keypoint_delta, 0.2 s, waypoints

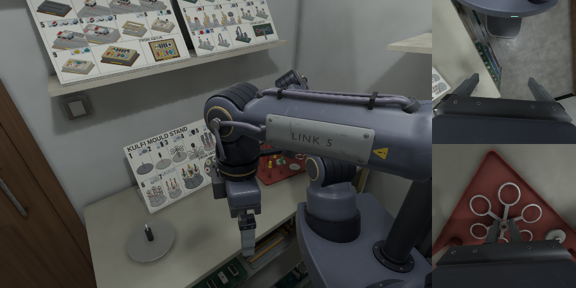R 439 693 1014, 0 100 0, -39 0 -92, 21. L 16 351 297, 0 100 0, 11 0 -99, 110. Base. Camera 727, -4 51 86, 100 9 0

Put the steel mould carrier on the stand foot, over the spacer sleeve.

R477454486492499480509499520 L500500499500500501500500501 B500500500
